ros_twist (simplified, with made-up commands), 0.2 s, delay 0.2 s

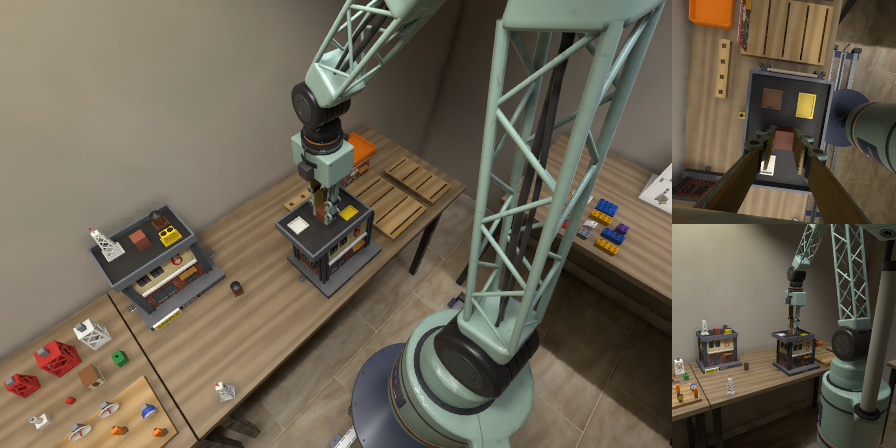R 359 -357 231, 0 0 -100, -73 68 0, 31. Base. Camera 308 202 930, 2 -60 -80, -100 -4 1

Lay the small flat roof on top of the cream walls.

twist: {linear: {x: -0.031, y: -0.032, z: -0.005}, angular: {x: 0.00, y: 0.00, z: 0.00}}
gripper: {position: 0.000}
cmd_vel: {linear: {x: 0.000, y: 0.000}, angular: {z: 0.00}}
